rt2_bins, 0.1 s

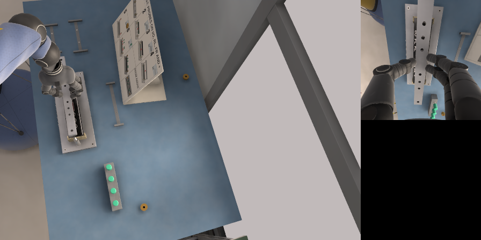R 572 -236 991, 0 0 -100, 94 33 0, 22, tips 0 -22 176, 15 22 178, -15 22 178. Base. Camera 876 -682 2002, 13 36 -93, 99 6 16

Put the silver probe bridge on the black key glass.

0 128 126 127 128 128 128 243 128 128 128 128 128 128 128 128 128 128 128 128
